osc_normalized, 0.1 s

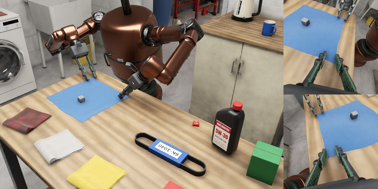R 571 166 26, 8 64 -76, 99 -12 0, 35. L 576 444 25, 4 -64 -77, -100 -6 -1, 35. Camera 1387 1298 762, -62 -57 -53, -67 74 -1

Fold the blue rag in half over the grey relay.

[0.018, 0.000, 0.000, 0.000, 0.000, 0.000, 0.64, 0.017, 0.003, 0.000, -0.007, 0.008, 0.001, 0.64]
